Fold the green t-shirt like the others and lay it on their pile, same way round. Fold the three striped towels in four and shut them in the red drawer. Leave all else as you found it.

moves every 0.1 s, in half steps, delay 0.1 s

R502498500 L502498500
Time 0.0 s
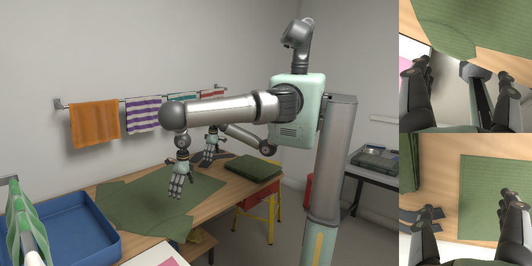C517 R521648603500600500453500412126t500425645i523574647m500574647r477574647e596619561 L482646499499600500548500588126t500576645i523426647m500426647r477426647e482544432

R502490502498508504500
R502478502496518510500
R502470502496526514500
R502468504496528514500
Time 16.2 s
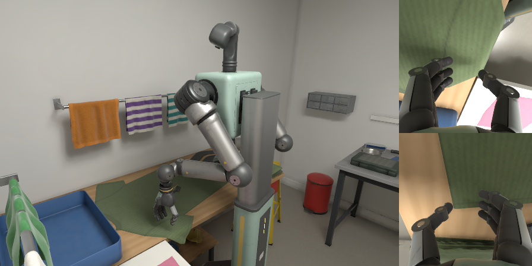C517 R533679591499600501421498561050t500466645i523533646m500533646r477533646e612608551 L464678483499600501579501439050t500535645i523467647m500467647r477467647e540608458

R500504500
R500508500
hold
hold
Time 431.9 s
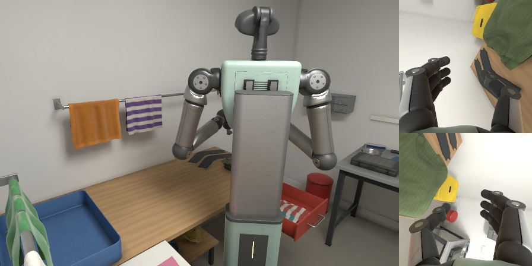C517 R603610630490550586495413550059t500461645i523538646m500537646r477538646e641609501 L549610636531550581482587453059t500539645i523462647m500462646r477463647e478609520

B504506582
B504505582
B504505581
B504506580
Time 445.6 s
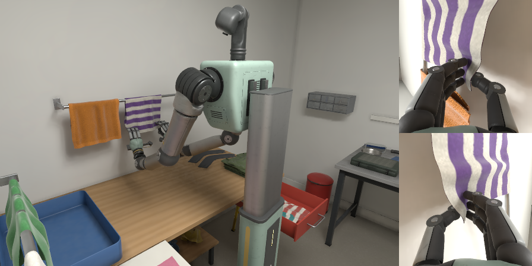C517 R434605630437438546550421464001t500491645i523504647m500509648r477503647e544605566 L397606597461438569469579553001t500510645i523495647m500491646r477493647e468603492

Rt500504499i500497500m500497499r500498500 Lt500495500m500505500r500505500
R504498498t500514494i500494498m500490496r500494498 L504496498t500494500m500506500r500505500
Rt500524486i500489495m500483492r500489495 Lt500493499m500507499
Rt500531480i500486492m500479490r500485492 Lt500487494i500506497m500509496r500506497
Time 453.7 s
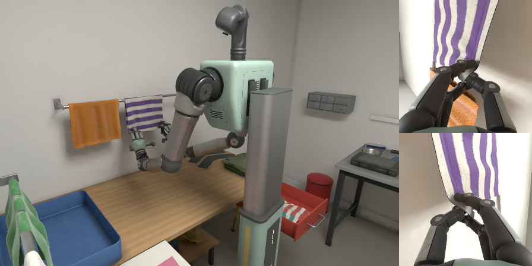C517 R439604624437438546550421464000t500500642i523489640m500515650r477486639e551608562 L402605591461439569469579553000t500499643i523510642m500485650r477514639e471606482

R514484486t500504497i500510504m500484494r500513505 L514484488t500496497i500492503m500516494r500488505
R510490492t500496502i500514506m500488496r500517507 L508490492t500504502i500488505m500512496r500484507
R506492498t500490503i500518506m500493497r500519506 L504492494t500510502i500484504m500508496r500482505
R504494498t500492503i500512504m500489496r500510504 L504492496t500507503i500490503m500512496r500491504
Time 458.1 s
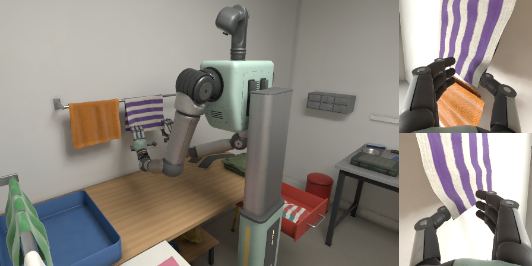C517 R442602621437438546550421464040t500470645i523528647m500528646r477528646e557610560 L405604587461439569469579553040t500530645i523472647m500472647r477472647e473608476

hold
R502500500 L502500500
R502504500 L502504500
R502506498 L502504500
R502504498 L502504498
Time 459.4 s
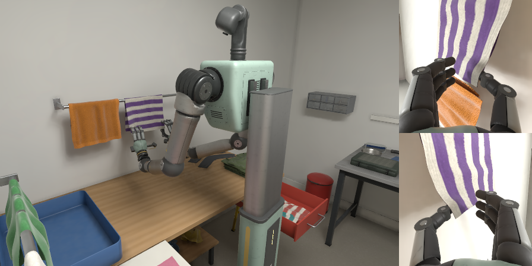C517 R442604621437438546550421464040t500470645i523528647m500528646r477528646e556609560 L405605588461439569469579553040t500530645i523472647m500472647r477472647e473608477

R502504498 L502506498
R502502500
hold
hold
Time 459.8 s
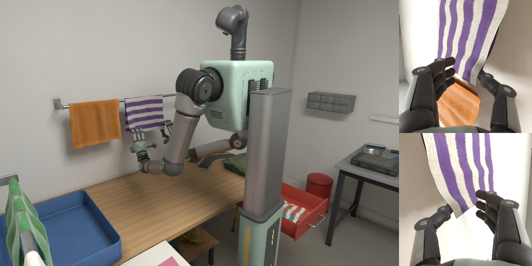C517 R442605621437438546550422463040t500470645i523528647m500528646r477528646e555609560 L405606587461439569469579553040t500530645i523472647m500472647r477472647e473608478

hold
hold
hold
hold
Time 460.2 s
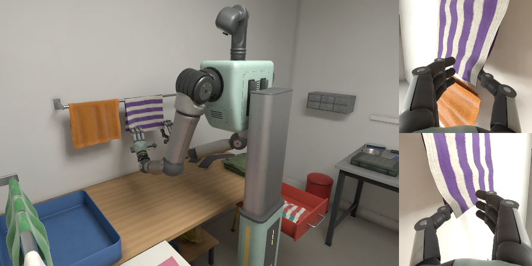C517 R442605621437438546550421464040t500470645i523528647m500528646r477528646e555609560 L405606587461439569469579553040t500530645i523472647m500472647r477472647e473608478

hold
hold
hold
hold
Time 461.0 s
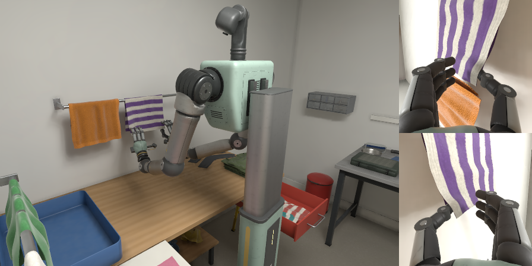C517 R442605621437438546550421464040t500470645i523528647m500528646r477528646e555609560 L405606587461439569469579553040t500530645i523472647m500472647r477472647e473608478

R500494502 L500494502
R498490504 L498492506
R496488506 L496490506
R496488506 L496488506
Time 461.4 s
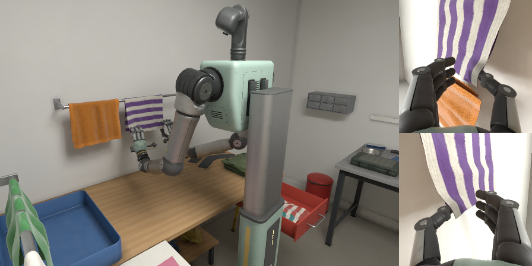C517 R441604622437438546550421464040t500470645i523528647m500528646r477528646e555609560 L404605588461439569469579553040t500530645i523472647m500472647r477472647e473608478

R498486504 L498484504
R500486502 L500486502
L500492500
hold
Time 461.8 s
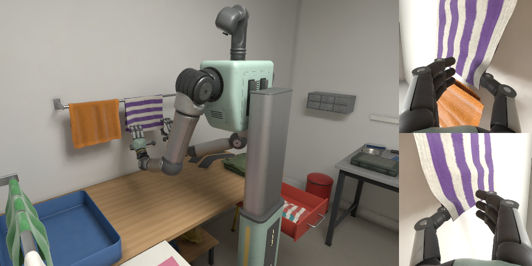C517 R441601623437438546550421464040t500470645i523528647m500528646r477528646e555609561 L403603589461439569469579553040t500530645i523472647m500472647r477472647e472607479

hold
hold
hold
hold
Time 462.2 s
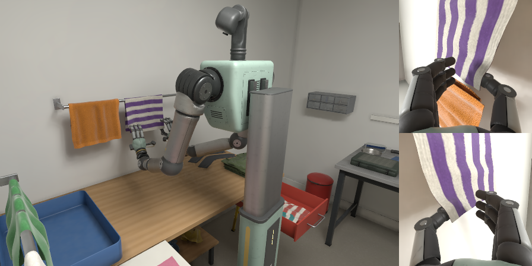C517 R441602623437438546550421464040t500470645i523528647m500528646r477528646e555609561 L403603589461439569469579553040t500530645i523472647m500472647r477472647e472607479

hold
hold
hold
hold
hold
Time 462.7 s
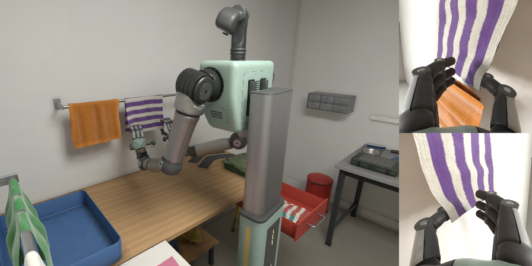C517 R441601623437438546550421464040t500470645i523528647m500528646r477528646e555609561 L403603589461439569469579553040t500530645i523472647m500472647r477472647e472607479

R500500500t500502500i500498500m500499500r500498500 L502500500t500497500i500502500m500502500r500502500
Rt500503499i500498499r500499500 L502502502t500496499
R500502502t500513497i500493499m500494499r500494499 L500502502t500486496i500507498m500507498r500506498
R498502502t500503500i500497500m500497500r500498500 L500502502t500497500i500503500m500503500r500502500
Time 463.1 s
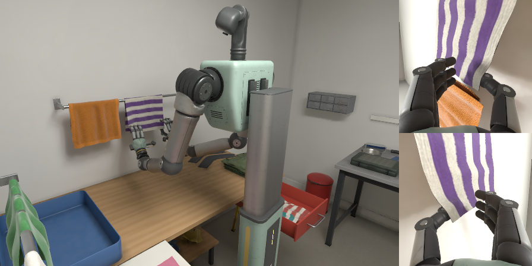C517 R440602623437438546550421463037t500472645i523526646m500527646r477527646e555609562 L403603590461439569469579553036t500527645i523474647m500474647r477474646e472607479

R498502500t500504500i500496500m500496500r500496500 L500502502t500496500i500505500m500505500r500504500
R500502500t500502501i500496500m500496500r500496500 L500502502t500498501i500504501m500503501r500503501
R500502500i500495500m500496500r500496500 L502502502i500505500m500504500r500504500
R500502500t500504500i500496500m500496500r500495500 L502502502t500496500i500505500m500505500r500504500
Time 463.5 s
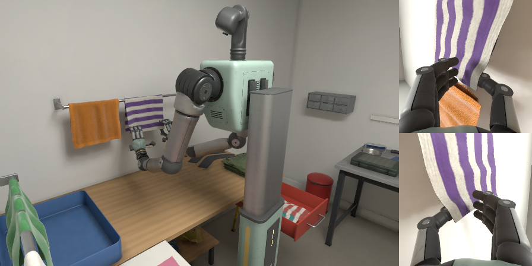C517 R440603624437438546550421463027t500478644i523521646m500522646r477522646e553609562 L402604590461439569469579553025t500522645i523479647m500479647r477478646e472607481

R500502500t500504500i500496500m500496500 L500502502t500496500i500505500m500505500r500504500
R500502500t500504500i500496500m500495500r500495500 L500502502t500496500i500505500m500505500r500506500
R500502502t500504500i500496500r500496500 L502502502t500496500i500505500m500505500r500504500
R500502502t500504500i500496500m500496500r500496500 L502502502t500496500i500505500m500505500r500504500
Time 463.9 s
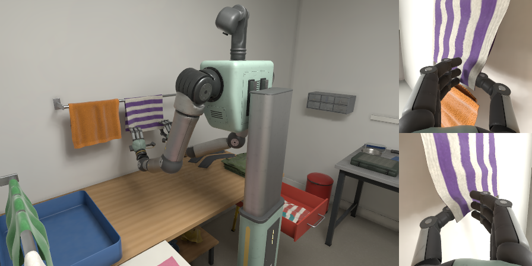C517 R439604624437438546550421464018t500482645i523516646m500517646r477517646e552608562 L402605591461439569469579553015t500517645i523485647m500484647r477483646e472607482

R500502500t500504500i500496500m500496500r500496500 L500502502t500496500i500505500m500505500r500504500
R500502500t500504500i500496500m500496500r500496500 Lt500496500i500505500m500505500r500504500
Rt500504500i500496500m500496500r500496500 Lt500496500i500505500m500505500r500504500
Rt500504500i500495500m500496500r500496500 L502500498t500496500i500505500m500505500r500504500
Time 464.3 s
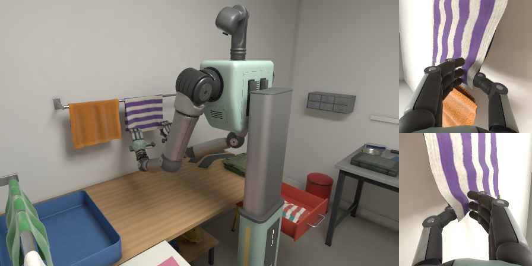C517 R438605624437438546550421464009t500486645i523512646m500513646r477513646e551608562 L402606592461439569469579553006t500513644i523490647m500490647r477487646e471606483

R502498500t500504500i500495500m500496500r500496500 Lt500496500i500506500m500505500r500504500
Rt500504500i500495500m500496500r500496500 Lt500496500i500506500m500505500r500505500
Rt500504500i500495500m500496500r500496500 Lt500496500i500506499m500506499r500505500
Rt500504500i500495500m500496500r500495500 Lt500495500i500504500m500507499r500505500
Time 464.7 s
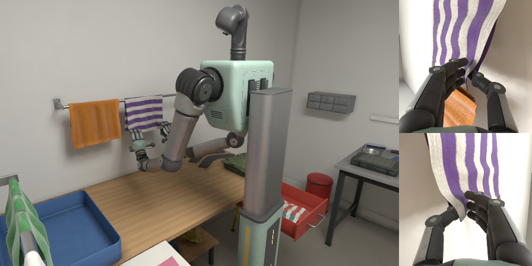C517 R438605624437438546550421464001t500490645i523507647m500509646r477509646e551608562 L402606592461439569469579553000t500511645i523496647m500493648r477492646e471606483

Rt500504500i500495500m500495500r500495500 Lt500494500m500505499r500505500
R504498498t500505500i500495500m500494500r500495500 Lt500499499m500503498r500505500
R510494492498500498500t500506500r500495500 L508494492498500498500t500494497i500502499m500506497r500501499
R516490484496500496500t500504498i500499499m500496498r500499499 L518488484496500498500t500483492i500508497m500513495r500506497
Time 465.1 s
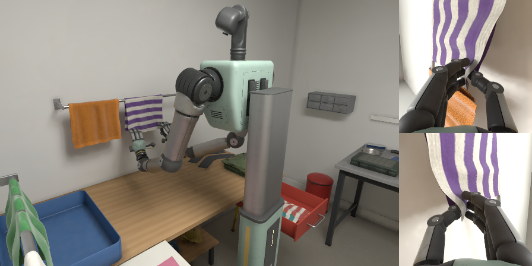C517 R439605624437438547550421464000t500491646i523501647m500508648r477503647e551608562 L402606592461439569470579553000t500510646i523499647m500492648r477497647e471606483

R522486478496500494500t500516492i500493497m500489495r500493497 L524482476494500496500t500474485i500513493m500518492r500511494
R526480472496500492500t500526485i500488494m500482492r500488494 L526478472492500494500t500469481i500514492m500522490r500513493
R528476472494500490500t500530480i500485492m500479490r500486493e556512495 L528476472490500494500
R528472474494500490500t500528481i500490494 L528472474490500494500t500474483i500504498r500504498
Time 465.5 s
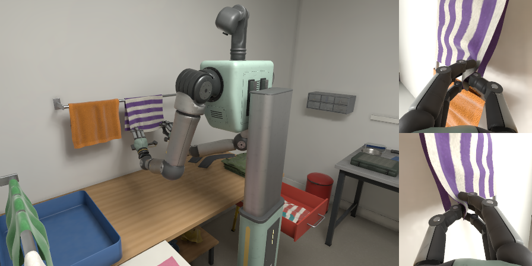C517 R443601619433444549545417467000t500495645i523493643m500509648r477495643e560610559 L406603586459444572473583549000t500503643i523512640m500488650r477508641e474609472

R526470478494500490500t500526482r500495497 L524466476490500494500t500479486
R524466480492500490500r500499500 L520462478490500494500
R522462480492500490500t500525483i500495497 L518458480490500494500m500528487e493494448
R518458482494500490500 L518456480490500494500t500482488
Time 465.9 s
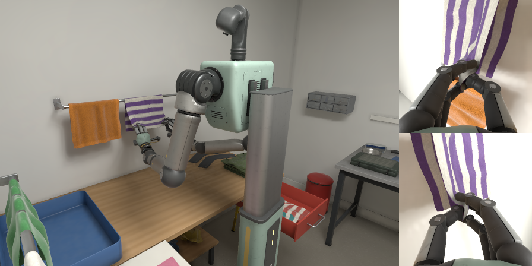C517 R448595614429452552539412472000t500497644i523491642m500510648r477488639e572612558 L411596581456453576477588541000t500499641i523512641m500487651r477510640e476609458

R516458486494500492500 L516456484490500496500
R514460490494500492500 L512456488492500496500
R510464492496500492500 L508462492492500496500
R508468494496500494500 L506468494494500496500
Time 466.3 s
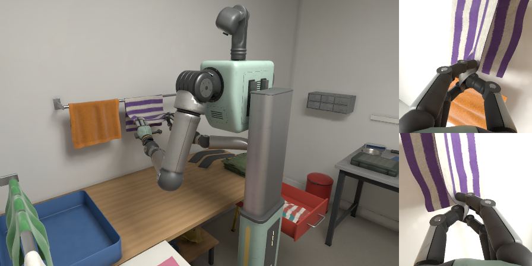C517 R450586611426460554532408476000t500497644i523491642m500510648r477488640e579612556 L414587578455460580480592535000t500499641i523512641m500487651r477510640e474608449

R506478496 L504478496
hold
R504498500 L502496498
hold
hold
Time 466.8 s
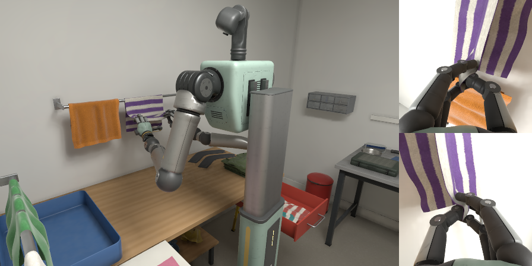C517 R451583610425462555531407478000t500498644i523491642m500510648r477488640e580612556 L414583578454462580482593533000t500498641i523512641m500487651r477510640e474607447

R506486498500500498500 L504486498496500500500
R506472498498500496500 L506472496494500498500
R506466496496500494500 L506464494494500496500
R506462496496500494500 L506462494494500496500
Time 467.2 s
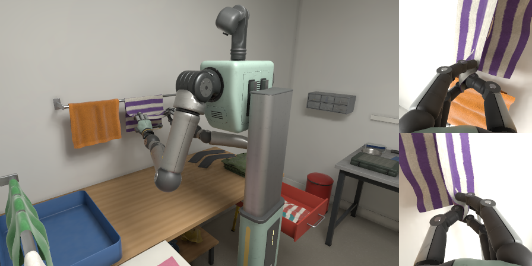C517 R451579610424464555529407479000t500498644i523491642m500510648r477488640e580612556 L415580578454465581483594530000t500498641i523512641m500487651r477510640e473607446

R506456496496500494500 L504458496494500498500
R506452498496500494500 L502452498494500498500
R504450500 L502448498496500498500
R502444500498500498500 L502444498496498498500
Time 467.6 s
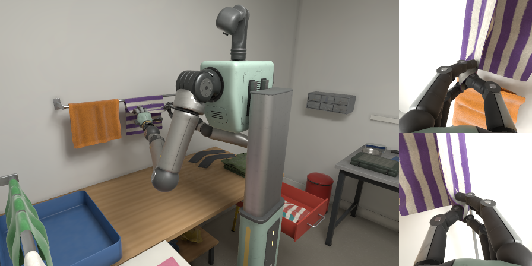C517 R452570609423470556524405482000t500498644i523491642m500510649r477488640e580612556 L415570577453470583485595526000t500498641i523512641m500487651r477510640e471606445

R502440500498500498500 L502440498
R504436500498500496500 L502434500498500498500
R504430500498500496500 L502430500496500498500
R504426500498500498500 L502428498496500498500
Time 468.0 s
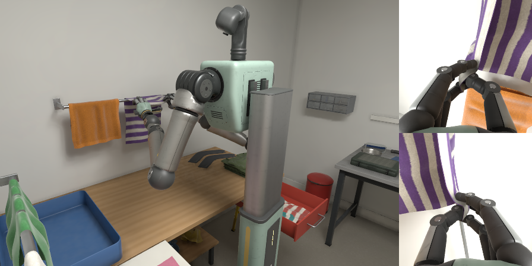C517 R451557609422473557522404484000t500498644i523491642m500510649r477488640e575612556 L415557577452472583486596524000t500498641i523512641m500487651r477510640e467605447

R504426500498500498500 L502426498496500498500
R504424500498500496500e444492507 L502422498496500498500
R504420500498500496500e434490505 L502420500496500498500
R504418498498500496500e428486501 L502420500
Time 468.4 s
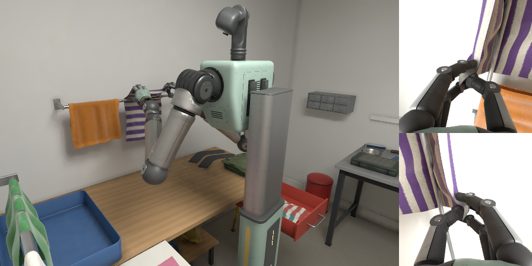C517 R451541609422476557520403485000t500498644i523491642m500511649r477488640e565611557 L415541577452476584488597521000t500498641i523512641m500487651r477510640e460603451

R504418498 L502418498
R504418498500500502500e428478519 L504416498
R506418498e431472549 L504416498e442464531
R506416500502500502500e429464561 L504416498502500502500
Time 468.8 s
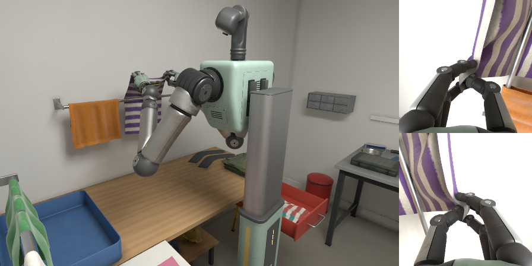C517 R452524609421477557519403486000t500498644i523491642m500511649r477488640e549608559 L415524576451477584489597521000t500498641i523512641m500487651r477510640e450598459

R506418500502500502500e424460537 L506416498
R506420498e424454529 L506418498
R508418494502500502500e424446533 L506416496502502502500
R508422494e429442539 L506420496
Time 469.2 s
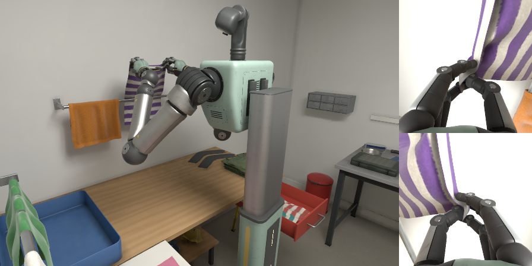C517 R452506609422475557520403485000t500498644i523491642m500511649r477488640e533599568 L416506576452475584488597522000t500498641i523512641m500487651r477510640e439589467

R506426496502500502500e435436547 L506424496502500502500
R508426498e441430553 L506426498502500502500
R510428500502500504500e446432531 L508428500502500502500
R510432496e446440505 L508432498502500502500
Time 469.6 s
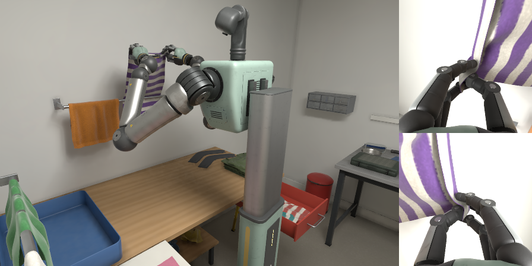C517 R452490608422473556522404484000t500498644i523491642m500511649r477488640e519585578 L416490575452473583487596524000t500498641i523512641m500487651r477510640e428578474

R510436494e448442493 L508436494
R510438492502500502500 L508438492502502502500
R512444492 L510442494
R512448494502502502500 L510446496502500502500
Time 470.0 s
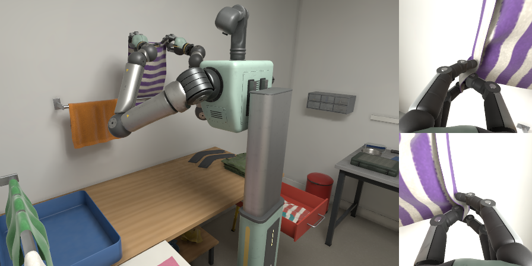C517 R453477607422471556523404483000t500498644i523491642m500511649r477488640e507572577 L417477574453471583486596525000t500498641i523512641m500487651r477510640e422566481

R510452496 L510450496
R510456498500500502500e480454514 L508456496
R512458496e484458520 L508458496
R512466498500500502500e486470500 L510464496502500500500
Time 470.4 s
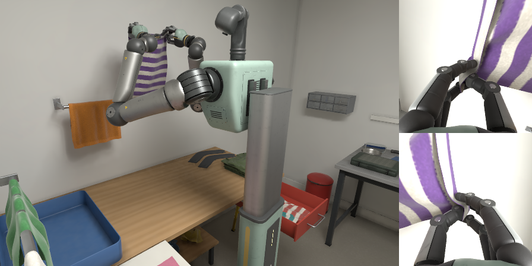C517 R454467606423470556524405482000t500498644i523491642m500511649r477488640e500560576 L418467573453470583485595526000t500498641i523512641m500487651r477510640e419556488

R510480496500500502500 L508478496
hold
R506496498
hold
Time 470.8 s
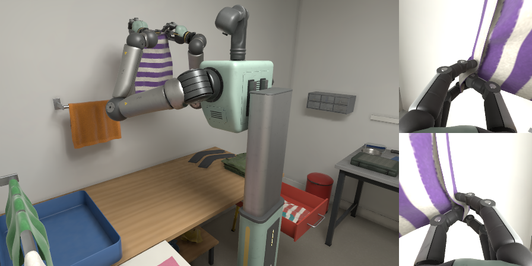C517 R455463605423469556525405482000t500498644i523491642m500511649r477488640e498556575 L418463573453469582485595527000t500498641i523512641m500487651r477510640e418551491

hold
hold
hold
hold
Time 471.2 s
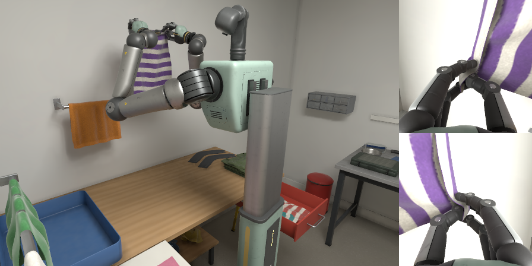C517 R455463606423469556525405482000t500498644i523491642m500511649r477488640e498556575 L418463573453469582485595527000t500498641i523512641m500487651r477510640e418551491

hold
hold
hold
hold
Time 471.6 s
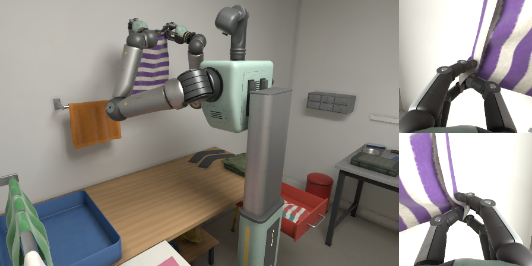C517 R455463605423469556525405482000t500498644i523491642m500511649r477488640e498556575 L418463573453469582485595527000t500498641i523512641m500487651r477510640e418551491

hold
hold
B499499497
B494498484
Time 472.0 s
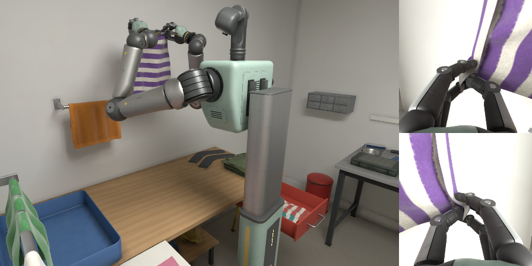C517 R455463606423469556525405482000t500498644i523491642m500511649r477488640e498556575 L418463573453469582485595527000t500498641i523512641m500487651r477510640e418551491

B486495467
B480493451
B477491443
L518492498500500502500 B476491440
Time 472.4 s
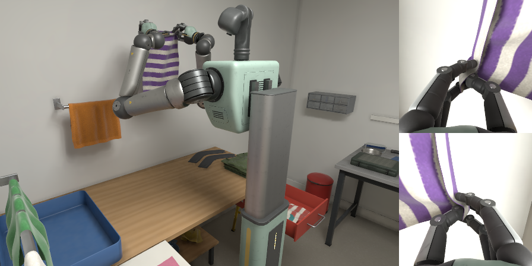C517 R473463613430469565523405479000t500498643i523491642m500511649r477488640e511555578 L433464585462469587488595529000t500498641i523512641m500487651r477510640e423551501

B477492444
B482494456
B489496472
B496499488
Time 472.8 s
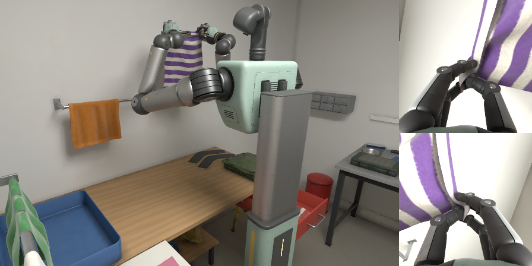C517 R504463619441469574520405476000t500498643i523491642m500511649r477488640e534556579 L460463598476469592492595530000t500498641i523512641m500487651r477510640e435551517

hold
hold
hold
hold
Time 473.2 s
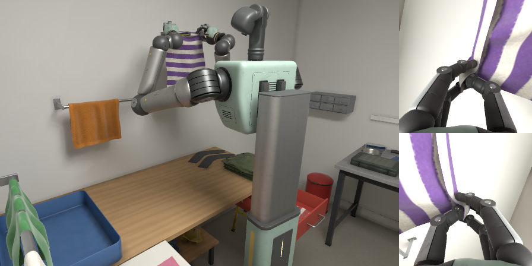C517 R502464620442469575519405476000t500498643i523491642m500511649r477488640e537556579 L458464599477469592493595530000t500498641i523512641m500487651r477510640e436552519

hold
R512496496
L504498498
hold
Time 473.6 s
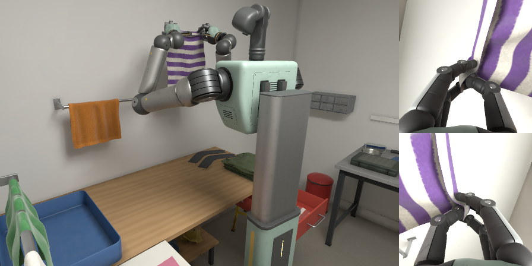C517 R504463619442469575519405476000t500498643i523491642m500511649r477488640e537556579 L460463598477469592493595531000t500498641i523512641m500487651r477510640e436551519

hold
hold
hold
hold
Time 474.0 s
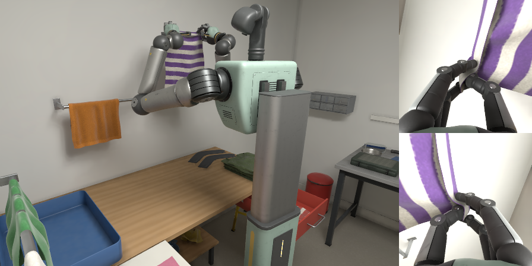C517 R503463620442469575519405476000t500498643i523491642m500511649r477488640e537556579 L459463599477469592493595530000t500498641i523512641m500487651r477510640e436551519

hold
hold
hold
hold
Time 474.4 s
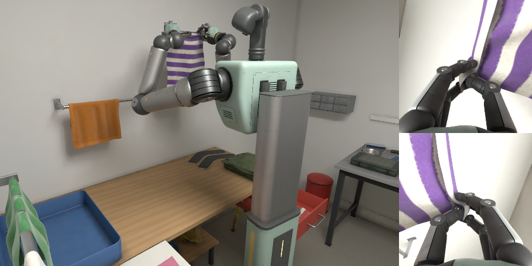C517 R503463620442469575519405476000t500498643i523491642m500511649r477488640e537556579 L459463598477469592493595530000t500498641i523512641m500487651r477510640e436551519

hold
hold
hold
hold
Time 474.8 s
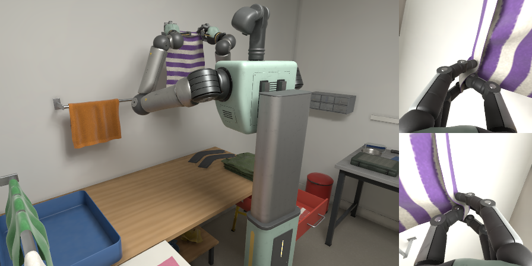C517 R503463620442469575519405476000t500498643i523491642m500511649r477488640e537556579 L459463598477469592493595530000t500498641i523512641m500487651r477510640e436551519

hold
hold
hold
hold
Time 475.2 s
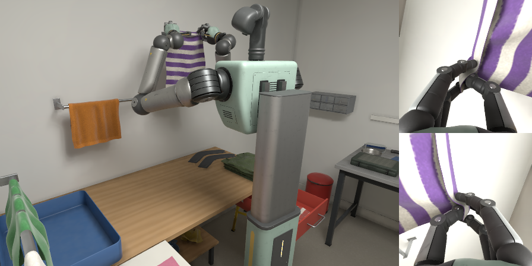C517 R503463620442469575519405476000t500498643i523491642m500511649r477488640e537556579 L459463598477469592493595530000t500498641i523512641m500487651r477510640e436551519

hold
hold
hold
hold
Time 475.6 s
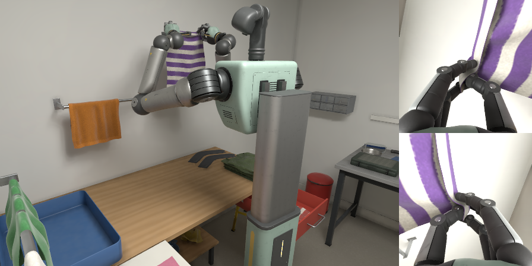C517 R503463620442469575519405476000t500498643i523491642m500511649r477488640e537556579 L459463598477469592493595530000t500498641i523512641m500487651r477510640e436551519

hold
hold
hold
hold
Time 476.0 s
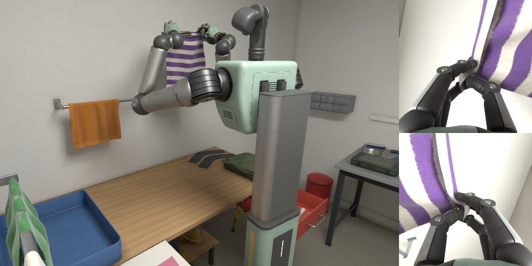C517 R503463620442469575519405476000t500498643i523491642m500511649r477488640e537556579 L459463598477469592493595530000t500498641i523512641m500487651r477510640e436551519

hold
hold
hold
hold
